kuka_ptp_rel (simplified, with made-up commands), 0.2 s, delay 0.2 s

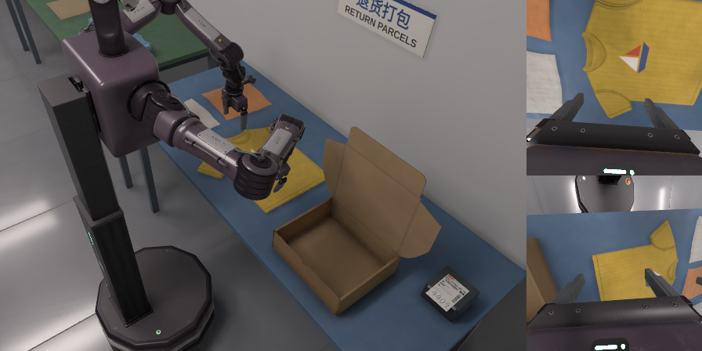R joints 66 76 -82 112 -67 6 -55, 399 -267 985, 0 35 -94, 1 94 35, 110. L joints 106 12 -127 92 -56 15 170, 483 52 990, 0 0 -100, 0 -100 0, 110. Torso joints 848. Base. Camera -291 -1102 2042, 45 56 -70, 80 -60 4

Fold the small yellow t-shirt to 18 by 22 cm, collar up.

R: PTP_REL {A1 5.93, A2 -3.28, A3 -7.78, A4 -0.18, A5 0.91, A6 -1.84, A7 -12.18}
L: PTP_REL {A1 0.12, A2 0.02, A3 0.07, A4 0.09, A5 -0.08, A6 0.07, A7 0.05}
SET_torso({t1 -1.0})
